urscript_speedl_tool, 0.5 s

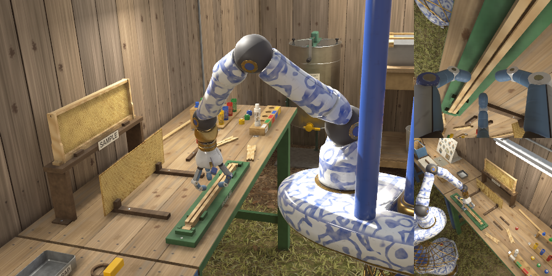R -25 681 1393, 3 98 17, -94 -3 35, 47, tips 0 -31 132, 28 16 133, -27 16 132. Base. Camera 726, -2 35 94, 100 6 0

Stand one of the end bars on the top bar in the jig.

speedl(in_tool([-0.197, 0.023, -0.016, -0.20, -0.02, -0.06]), a=5)
rq_move(170)
set_thumb([0.000, 0.000, 0.000])
set_index([0.000, 0.000, 0.000])
set_middle([0.000, 0.000, 0.000])
set_base([0.000, 0.000, 0.000])
